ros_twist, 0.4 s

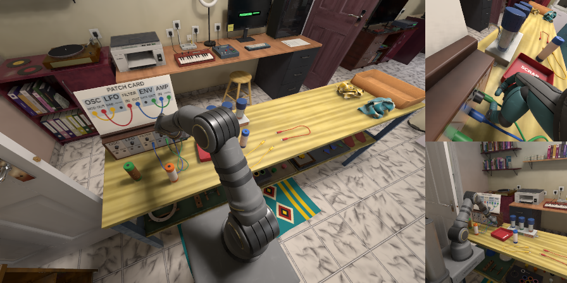R 561 88 55, 39 26 -89, -3 -96 -29, 7, tips 13 25 89, 15 53 91, 5 37 54. Base. Camera 11 131 669, 59 -24 -77, -37 -93 0

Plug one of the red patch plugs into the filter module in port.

twist: {linear: {x: -0.027, y: -0.005, z: 0.025}, angular: {x: 0.00, y: 0.00, z: 0.00}}
gripper: {position: 0.010}
thumb: {thumb_x: 0.000, thumb_y: 0.000, thumb_z: 0.000}
index: {index_x: 0.000, index_y: 0.000, index_z: 0.000}
middle: {middle_x: 0.000, middle_y: -0.002, middle_z: 0.013}
cmd_vel: {linear: {x: 0.000, y: 0.000}, angular: {z: 0.000}}
